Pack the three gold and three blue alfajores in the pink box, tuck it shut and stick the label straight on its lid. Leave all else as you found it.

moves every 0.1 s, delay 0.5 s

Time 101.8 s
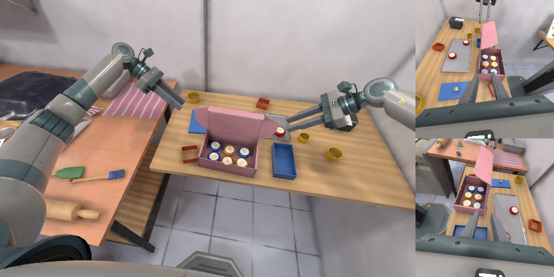C551 R574629366432570519522495597035e650577273 L472624387573565479486484402036e388594325 E510551

hold
L499499498
hold
hold
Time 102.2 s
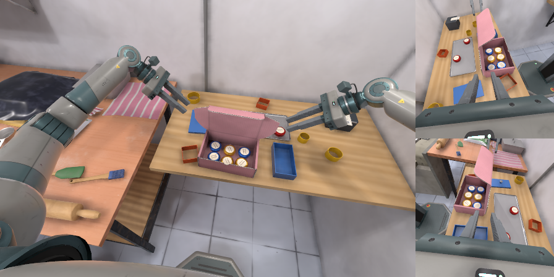C551 R574629366432571519522495597035e650577273 L476629388569571487478504402036e388596324 E510551

hold
L498499499
hold
hold
hold
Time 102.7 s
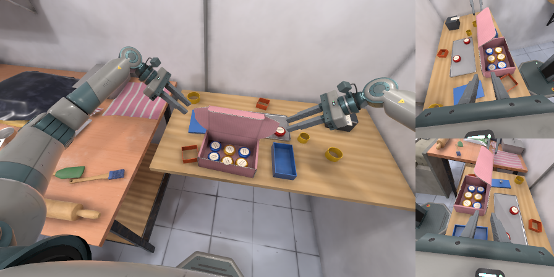C551 R574629366432571519522495597035e650577273 L477629388569571488478504402036e388596324 E510551

hold
R491507504501500500496 L509508501501501499494
R483516509501500499491 L518516502502502499489
R475524511 L527525500
R473527511 L528527498
R477523507 L523523497
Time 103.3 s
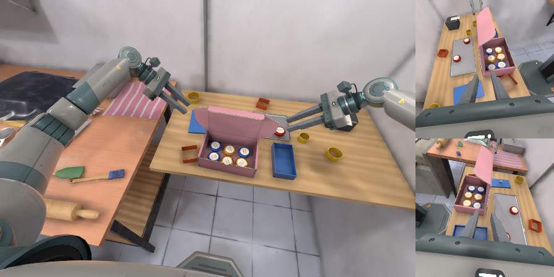C551 R574629366432571519522495597035e650577273 L476629388569571488478504402036e388596323 E510551

R483515504 L516515496
R491507501 L509507497
hold
hold
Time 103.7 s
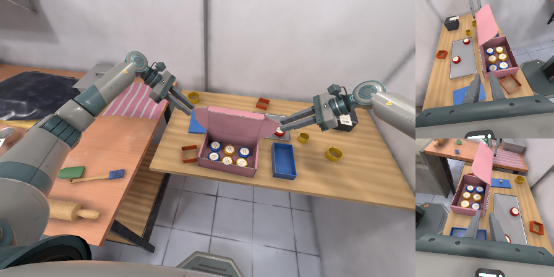C551 R569634369432571519522494597026e647579276 L482634389570570487477506403025e391598324 E510551

hold
R500500499500500500474 L500500499500500500474
hold
hold
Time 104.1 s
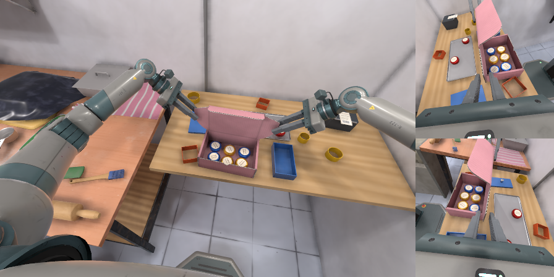C551 R564639371432571519522494597026e644583279 L487639388570570488477506403025e395602324 E510551

hold
R500499500 L500499499
R505499502 L505499501
R511499504 L511499504
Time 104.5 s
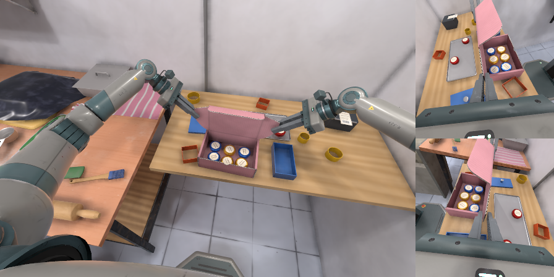C551 R563640371432571519522494597002e644583280 L487640388570570487477506403002e395602325 E510551

R516499506 L516499506
R517499506 L517499506
R513499504 L513499504
hold
hold
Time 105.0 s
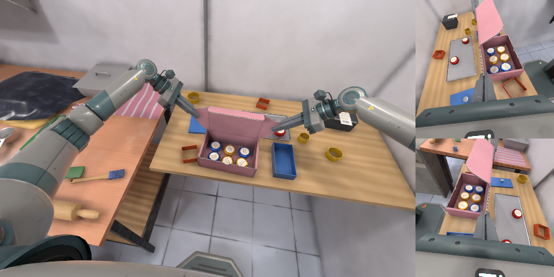C551 R564640371432571519522495597002e644583280 L488640389570571487477505403002e396602325 E510551

hold
hold
hold
hold
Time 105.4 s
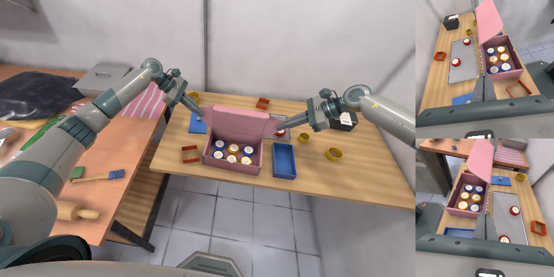C551 R569640373432571519522495597002e644583280 L493640391570571487477505403002e400602327 E510551

R499499500
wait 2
R497500495501511498500 L499500495501489502500
R496500491501522497500e518485479 L498500490503478503500
R494500486501530495500 L497500485503469504500
R492500484500531495500 L498500483502468505500
R492500486498530495500e511479491 L500500485500470505500e480511480
R492500489497529496500e505485498 L501500487499471505500e491512485
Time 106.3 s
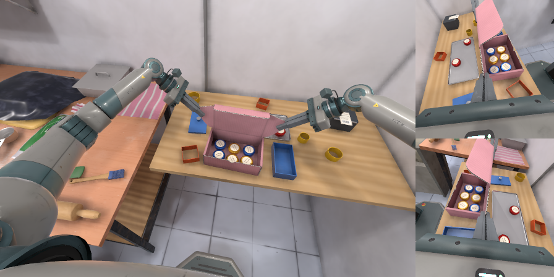C551 R569640373432571519522495597002e644583280 L493640391570571487477506403002e400602327 E510551

R492500490495530496500 L503500488498470505500
R490500490495530496500 L503499487498469505500
R489500490494533497500 L505499486497467505500
R486500490494538497500 L507500485496463506500
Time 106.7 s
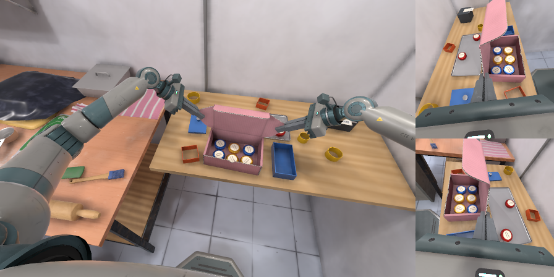C551 R568640371441572537547492588002e650579273 L492640388569572508503507400002e390605320 E510551

R485500492493542497500 L510500485495459506500
R483500494492545497500e459526550 L512500486494456506500
R483500496492545499500e451525556 L513500487494455505500
R482501497493546500500e444525558 L515501488494455503500e568519517
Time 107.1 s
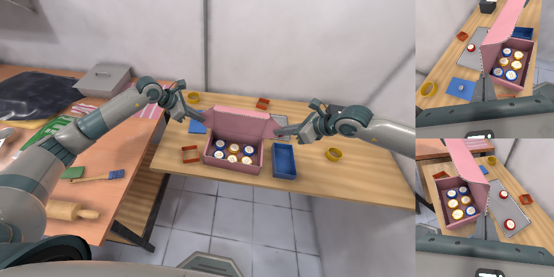C551 R566640367457575551572494569002e652576271 L493640384561575527535506407002e386609314 E510551

R484502498495539500500e447523550 L513501490496461502500e558509518
R489502498497526500500 L509502492497474501500e538500514
R494502498497513500511 L504502495498487501511
hold
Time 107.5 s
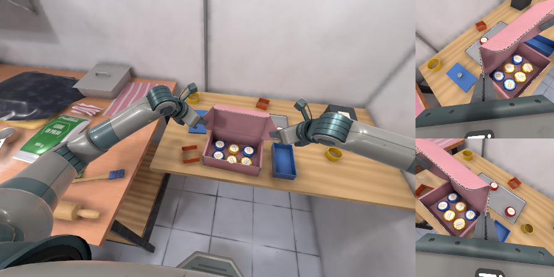C551 R560640365485578560597499526002e641586282 L496640380540579548576501435002e400618316 E510551

hold
hold
R497500499 L503499498
R492500500 L507499497e505496506
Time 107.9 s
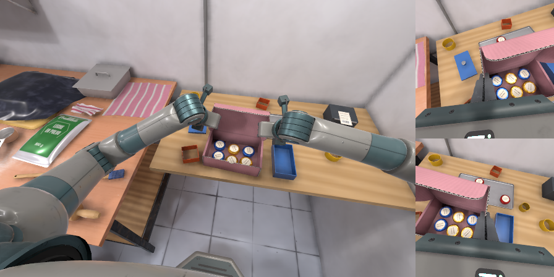C551 R556639364507580560599500488002e630591293 L500639377519580557595500468002e413621319 E510551

R486500501501497499503 L513499495501503500503e503491509
R481500503502492499500 L518499494503509500500e496485511
R479500505505487498514 L520500494505514499515e489484509
R478500506508484498500 L522500495508516498500e486490503
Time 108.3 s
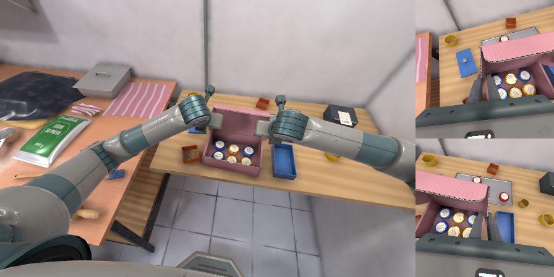C551 R556640364510581558599500484013e628592294 L500640377517581556596500471013e414621320 E510551

R479500507510484498509 L521500496509516496510
R482500507510484499500 L519500498509516496500
R487500506509487500505 L514499500508513496505
R492499504 L509498500
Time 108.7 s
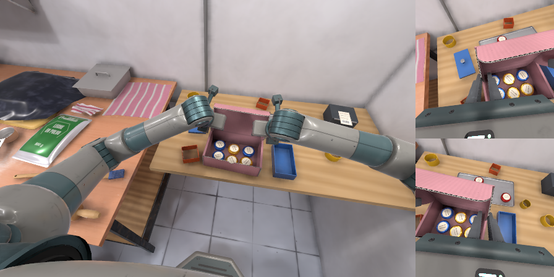C551 R553640364509581559599499486017e626593296 L503640376518581557595501469017e415618322 E510551

R500499498503491500500 L499499498503509499500
R510500489501485499500 L485500494501515500500
R519500483500479499500 L475501493501522501500
R522500483500477499500 L472501495500523501500
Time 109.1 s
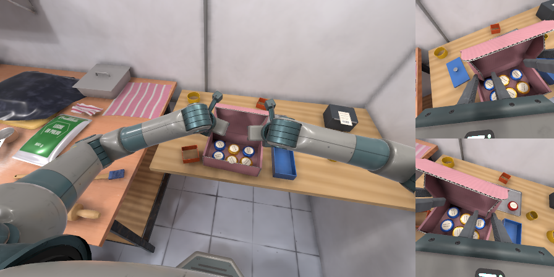C551 R546640367500575566600497503038e626594295 L510640375529575560589502454039e411616322 E510551

R522499487499478499500e538473466 L475500499500522501500
R520499491499479499500e532470472 L478499502500520501500
R522492489499479498500 L475492501500521502500
R525478480498477498500 L468478494499523503500
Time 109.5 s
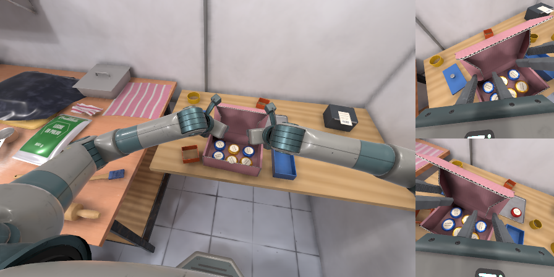C551 R545641367492572569599497514044e630593291 L511640375537572559583503444044e405615321 E510551

R526470475494480501504e532447468 L464470490494520502503
R525471478486488508500e524446477 L467470492484512499500
R523478485477498515504e514458487 L473477498473502497504
R521485496469507520500e505479497 L480485506463493496500
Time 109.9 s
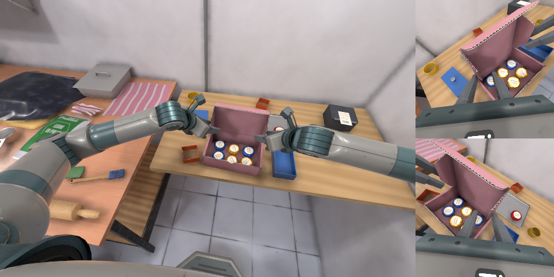C551 R552641363477572565592495538043e643586280 L503641374549572549566505425044e389608318 E510551

R519489502464513524503e498503503 L485489510457488496504
R515490506460516527500e492513512 L490491512453484495500
R511490506457518529505 L493490511450482495504
R505488509456519530500 L498490511447481495500
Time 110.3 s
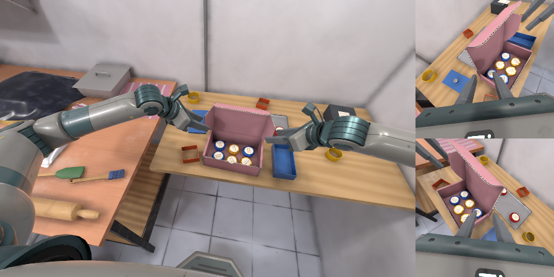C551 R560634357464575555582498557047e653571271 L493634372557575534549502413047e377594317 E510551

R500489512455519530504 L504489513446481495505
R495489518455520530500 L511490514446481495500
R491491522454520530505 L517491516446481495504
R488491525454520530500 L522491517446480495500
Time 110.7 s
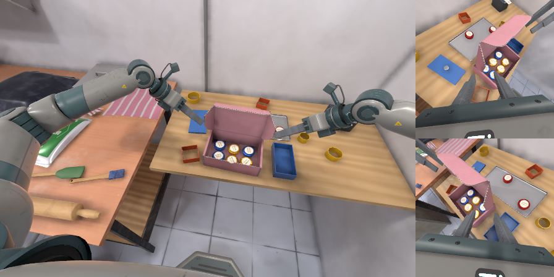C551 R568630357448581528583541537059e653568271 L487630375560580502558458430059e381588323 E510551

R486490527455520530500 L524491518446480495500
R489492522464516524500 L520492515457484496500
R493494514477510515500 L513495509473490498500
hold
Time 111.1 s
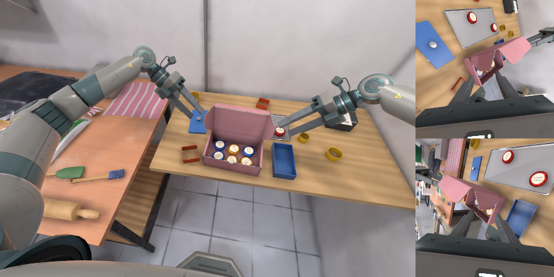C551 R569628360429571505571571498063e648572278 L487628379566570474564429471064e391588329 E510551

L501498498
hold
hold
hold
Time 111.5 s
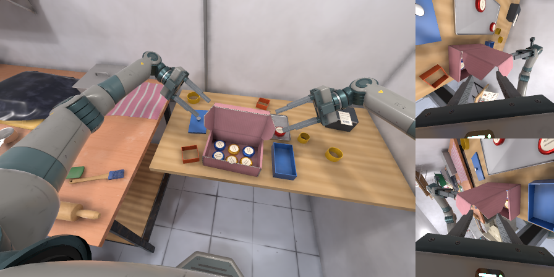C552 R565625368411544494541575448068e638581288 L494625385578544455559425529068e409591336 E510551

hold
R499499499 L500499499
L500499499
hold
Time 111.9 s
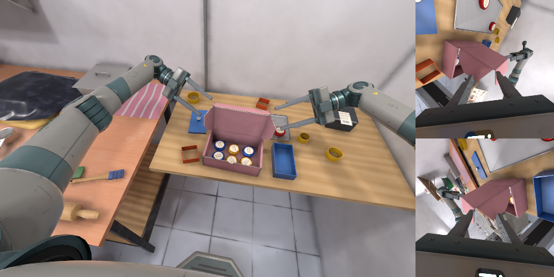C551 R564625370408538493534572439068e635582291 L496625386580538453557428539068e412591337 E510551

hold
R498499499 L501500498499500500500
R492501502495500501500 L507501497495500501500
R484503504491500502500 L513503496491500502500
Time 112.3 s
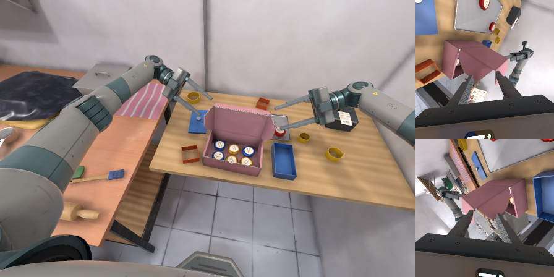C552 R564625370408538493534572439068e635582291 L496625386580538454557428539068e412591337 E510551

R480504503 L517503494492500502500
R481503501 L516503492
R483502498500500500500 L513501490500500500500
R485500497502500500500 L511500489
R485499498 L510499491
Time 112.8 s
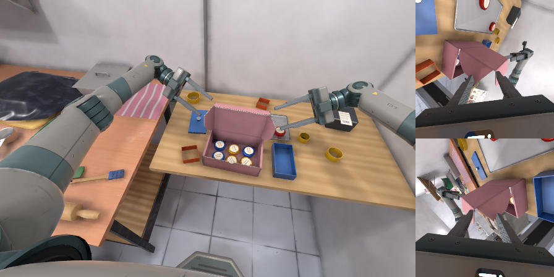C551 R563625371408538492534571438068e633583293 L497625386580538453558429541068e415591338 E510551

R486498501 L512499494
R487499504500500500500 L513499497
R488499505499500500500 L513499499499500500500
R491498503 L509498499
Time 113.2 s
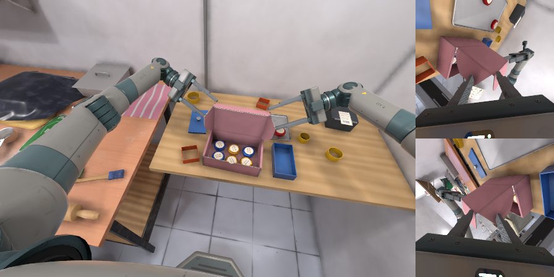C552 R557626371407536490533568434068e631584294 L502627384579536450559432544068e417593337 E510551

R494498501
hold
hold
hold
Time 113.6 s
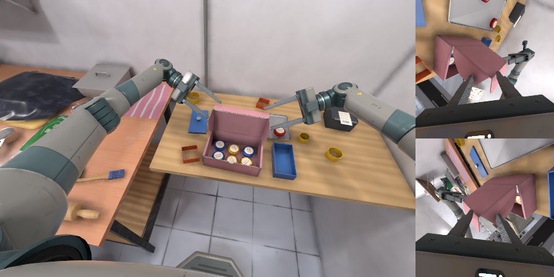C551 R554626372407536491533568435068e630584295 L505627383579536451559432544068e418593338 E510551

hold
R497502491505500499500 L499502491505499498500
R495505484511500498500 L497505483511499497500
R494507477516501497500 L494507476516500496500
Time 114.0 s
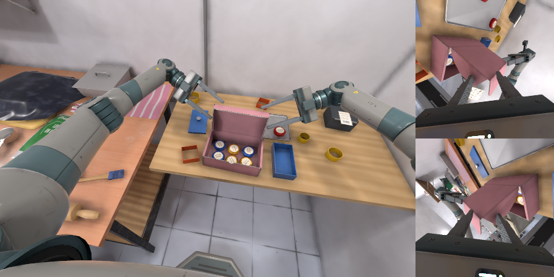C552 R552626373407537490534568435068e629584296 L507626383579536450559432544068e420593338 E510551

R493507474519501496500 L493507473519500495500
R493508474520500495500 L493509474520500495500
R494509475521500495500 L493510475521500494500
R494511476522500495500 L494512476522500494500
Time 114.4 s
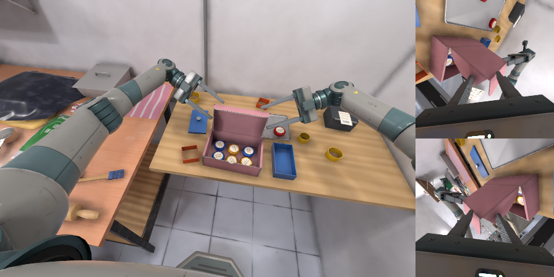C552 R551627371408538492534570437068e631585294 L507627381580537452558430542067e416594336 E510551

R494512477522500495500 L494513476522500494500
R494513477522500495500e517504472 L494514477522500495500
R494514478522500495496e515504473 L494515478522500495497
R495515479522500495500 L494516479522500494500
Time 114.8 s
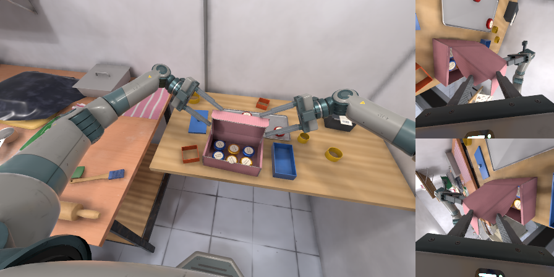C551 R550629365409542499537579451069e638585287 L506629375581542460555421528068e405598332 E510551

R496516480522500495494 L494518480522500494496
R496518481522499495500 L494519481522500494500
R497519482523500494496 L494519483523500494495
R497519483523500494500 L494519483523500494500
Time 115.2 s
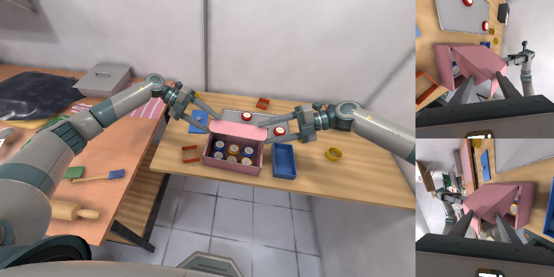C551 R548633358412546510542586471069e645586277 L504633368584546471550414508067e394603324 E510551

R497518483522500495500 L492518485522500495500
R497513487516499496500 L480511491516501496500
L469501498510501498500
L465492503508504499500
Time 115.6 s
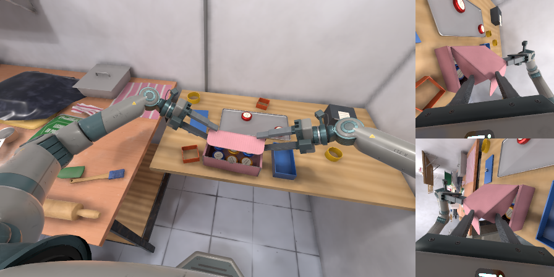C551 R547639352414547522547588492059e649588268 L503639362587547482545412486058e385607315 E510551

R499500499501500500500 L471487503511508501510
L485481501521515502500
L500477498530522504511
L514473495540528505500
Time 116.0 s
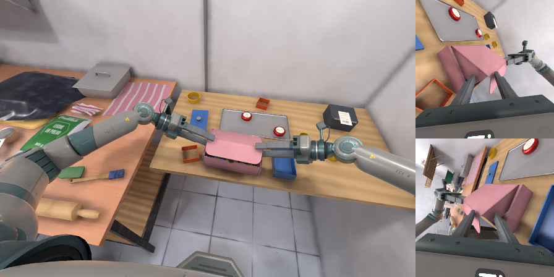C551 R546644347417546532551585512059e652591260 L499644358589546492541415467058e378611306 E510551

L524471494546532506509
L532473492547533506500
L536477491545532506500
L540487490537526505500
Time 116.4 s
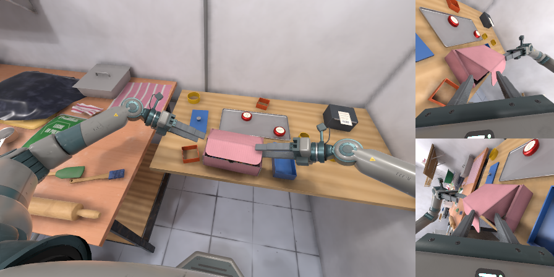C551 R546644347417545533551585513058e652592259 L491640359587548491538421451077e373608303 E510551

L543498490528519504500
L547512488518511502500
L550521486510505500500
L545525487506502499500
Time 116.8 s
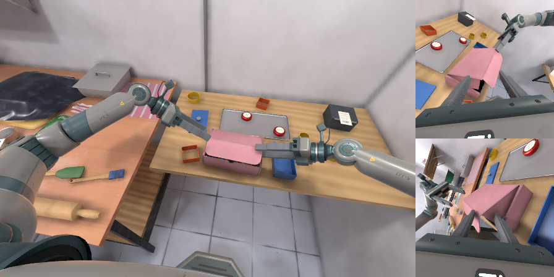C551 R546644347417545533551585513059e652592259 L498632357580559488518458411086e377604311 E510551

L535525489505500499497
L521523493505500499500
L510521496506500498500
L503514498
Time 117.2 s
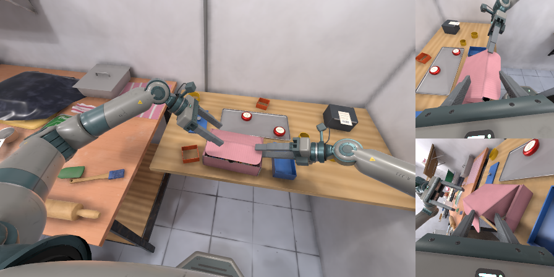C551 R546644347417545533551585513059e652592259 L514633354575566491499489401086e390606320 E510551

hold
hold
hold
hold
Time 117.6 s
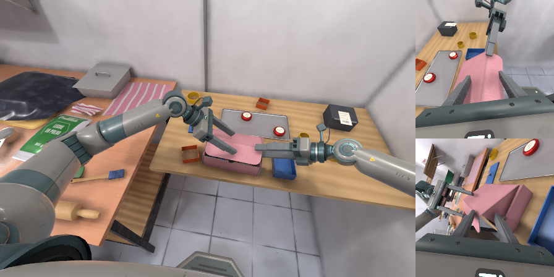C551 R546644347417545533551585513059e652592259 L523640352575565494498493400083e396610320 E510551

hold
R498499499
hold
hold
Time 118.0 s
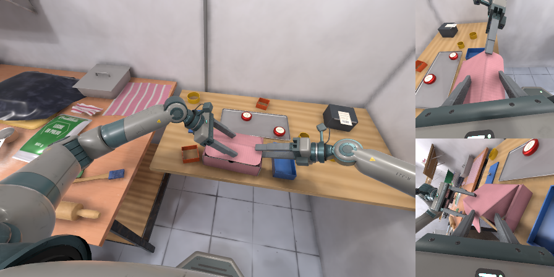C551 R546645347417545533552585513058e652592259 L524642352576565496498497400083e396613319 E510551

R508496497
R519494495500499500500
R535492493501498500500
R546493494503496498500
R547497509511488494500
R541502527519480489500
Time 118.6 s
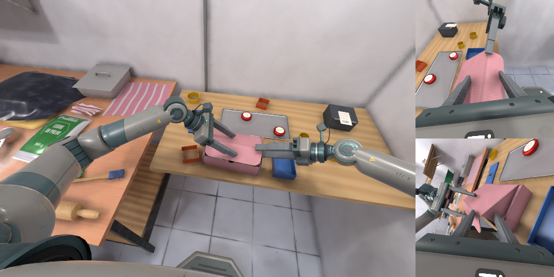C551 R546645347417545533552585513058e652592259 L524642352576565496498497400083e396613318 E510551

R532507545527472485500
R524510556531467482500
R513513560533465480500
R501515560533465479500
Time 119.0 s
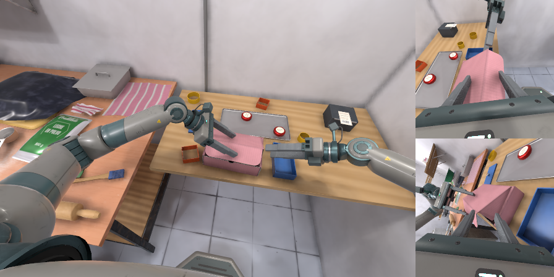C551 R559643346417546531553583518058e655590253 L524642352576565496498497400083e396613319 E510551

R486518560534465479500
R476519559533465479500
R468520558532466480500
R463520554530469481500
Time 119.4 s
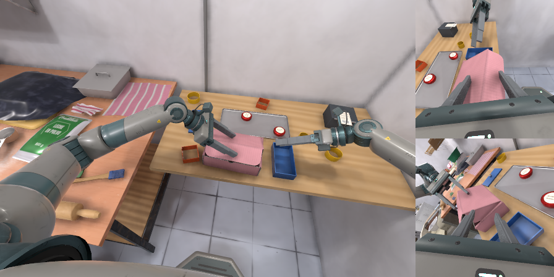C551 R568645359416551520553566553058e649594262 L524642352576565496498496400083e396613318 E510551

R454521543524477485500
R446521531516485489500
R439522519509492493500
R437520511 L499500499501499500500
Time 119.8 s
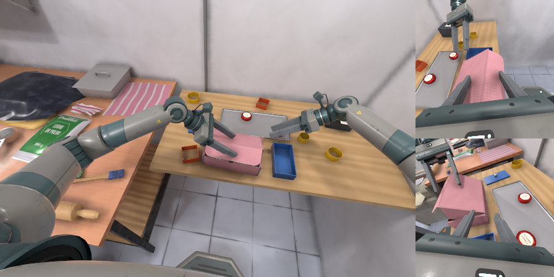C551 R563652380423564509532525592058e629596290 L524642351576565496498496400083e396613318 E510551

R446517504e469507515 L499502501506499499500
R459513499 L499503503512499498494
R476507498 L499504504517499496500
L500504504519500496487
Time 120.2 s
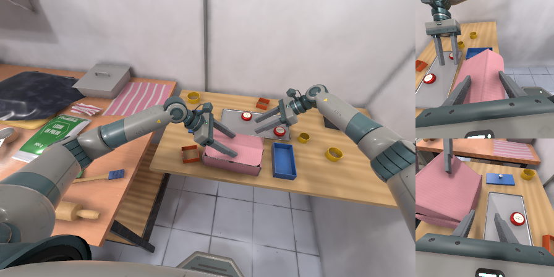C551 R550658391430571507513503599058e616596301 L524642351576565496498496400083e396613318 E510551

L500504504519500495500
L500504505519500496491
R498499498 L500503506518500496500
L500503506517500496491
